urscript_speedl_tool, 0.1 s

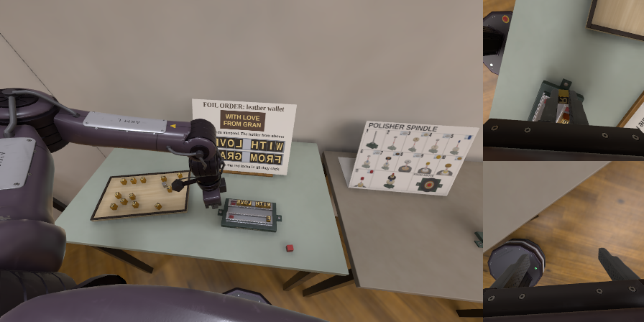R 660 569 -39, 0 100 0, 83 0 -56, 110. L -93 553 296, -1 100 0, -21 0 98, 16. Base. Head 11 49. Camera 655, 0 75 66, 100 0 0

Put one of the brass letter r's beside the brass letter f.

speedl(in_tool([0.000, 0.000, 0.000, 0.00, 0.00, 0.00]), a=5) # right
rq_move(0) # right
speedl(in_tool([-0.261, -0.099, -0.002, -0.12, -0.04, 0.54]), a=5) # left
rq_move(255) # left
set_base([0.000, 0.000, 0.00])
set_head([0.00, 0.00])
